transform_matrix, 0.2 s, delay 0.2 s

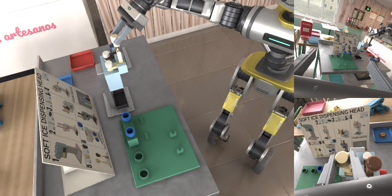R 518 -414 365, 74 -27 -62, -35 -94 0, 28. L 348 337 395, 59 -80 -7, -80 -60 8, 110. Camera 895 131 833, -41 -48 -78, -66 75 -11
right matrix: 0.579 -0.346 0.738 0.518 -0.213 -0.938 -0.272 -0.414 0.787 0.000 -0.617 0.365; gripper: 0.028
left matrix: 0.103 -0.799 0.593 0.348 -0.007 -0.596 -0.803 0.337 0.995 0.079 -0.067 0.395; gripper: 0.110

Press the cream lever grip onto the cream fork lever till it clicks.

right matrix: 0.584 -0.348 0.733 0.519 -0.217 -0.937 -0.273 -0.414 0.782 0.001 -0.623 0.354; gripper: 0.001
left matrix: 0.103 -0.798 0.594 0.348 -0.006 -0.598 -0.802 0.338 0.995 0.079 -0.067 0.395
